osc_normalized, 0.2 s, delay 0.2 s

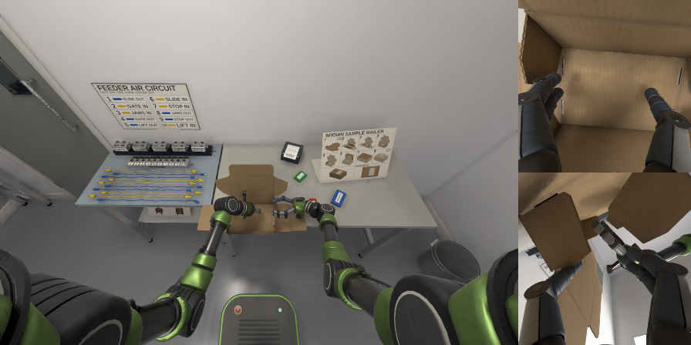R 543 -82 898, -3 100 -9, -95 0 32, 63, tips 0 -42 146, 12 39 147, -12 39 147. L 539 65 855, 36 3 -93, -1 -100 -4, 120, tips 0 69 146, 12 -68 146, -12 -68 147. Base. Head 0 52. Camera 106 -1 1736, 61 0 -79, 0 -100 0

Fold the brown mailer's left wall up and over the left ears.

[-0.006, 0.001, -0.001, 0.000, 0.000, 0.000, -0.06, 0.000, 0.000, 0.000, 0.000, 0.000, 0.000, 0.000, 0.000, 0.000, -0.255, 0.002, 0.166, -0.004, 0.004, 0.027, -0.90, 0.000, 0.000, 0.000, 0.000, 0.000, 0.000, 0.000, 0.000, 0.000, 0.000, 0.000, 0.000, 0.000, 0.000]
